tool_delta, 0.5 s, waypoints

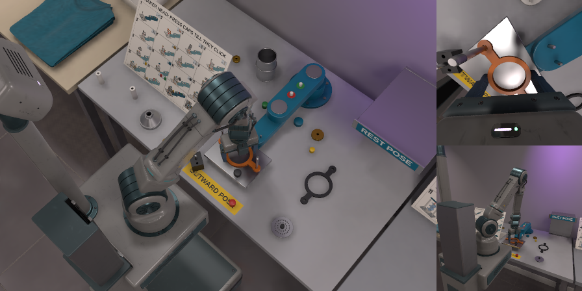R 30 1491 741, 0 100 -1, 95 0 30, 91. Base. Camera 1555, -2 89 46, 100 3 0

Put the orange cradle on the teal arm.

R500500500500500500513 B500500500
